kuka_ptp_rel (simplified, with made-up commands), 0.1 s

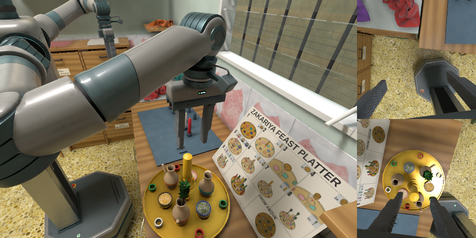R joints 118 90 -102 99 -87 108 -72, 417 -651 316, -3 1 -100, -99 16 3, 58. L joints 113 47 -96 135 -71 87 -93, 415 195 325, 0 0 -100, 0 -100 0, 128. Torso joints 807. Base. Camera 204 -938 633, 42 70 -57, 86 -51 0

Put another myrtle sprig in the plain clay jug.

R: PTP_REL {A1 -1.38, A2 -2.47, A3 -0.08, A4 -0.42, A5 0.67, A6 -1.76, A7 1.58}
L: PTP_REL {A1 0.02, A2 -0.01, A3 0.01, A4 0.05, A5 0.02, A6 -0.01, A7 0.06}
